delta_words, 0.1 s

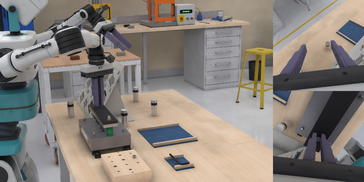R -171 492 1618, 0 100 -1, -77 -1 -64, 12. L -58 314 1951, 72 64 -26, -34 0 -94, 72. Base. Camera 636, -1 27 96, 100 3 0

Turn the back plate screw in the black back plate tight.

R left 3 cw 27 close 12 L right 0 tipaway 0 B500500500
